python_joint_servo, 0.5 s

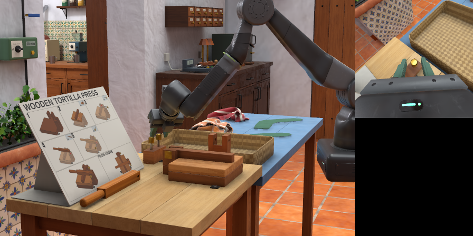R joints -12 59 80 -67 48 -55, 721 -40 91, 35 -62 -70, -88 -47 -2, 39. Torso joints 472. Base. Camera 424 1796 468, 12 -98 -17, -99 -12 0
arm.servo_j([-0.212, 1.037, 1.390, -1.166, 0.840, -0.961])
arm.gripper.move(0.039)
torso.move(0.472)
base.move(0.000, 0.000, 0.000)

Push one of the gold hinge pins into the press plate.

arm.servo_j([-0.210, 1.040, 1.391, -1.169, 0.837, -0.958])
arm.gripper.move(0.000)
